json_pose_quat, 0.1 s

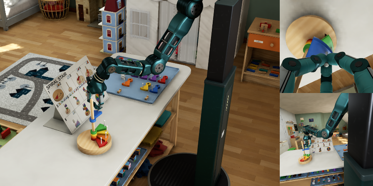R 396 408 198, -4 2 -100, -88 -48 2, 0, tips 0 -8 151, 7 4 152, -6 4 152. Base. Camera -529 1862 1327, 37 -77 -52, -90 -43 1
{"arm": {"position": [0.396, 0.408, 0.198], "rotation": [0.000, -0.859, 0.512, 0.022], "gripper": 0.000, "thumb": [0.000, -0.008, 0.151], "index": [0.007, 0.004, 0.152], "middle": [-0.006, 0.004, 0.152]}, "base": [0.000, 0.000, 0.000]}

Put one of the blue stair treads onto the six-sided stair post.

{"arm": {"position": [0.396, 0.408, 0.173], "rotation": [0.002, -0.858, 0.512, 0.022], "thumb": [0.000, 0.004, 0.145], "index": [-0.007, -0.007, 0.142], "middle": [0.008, -0.006, 0.142]}}
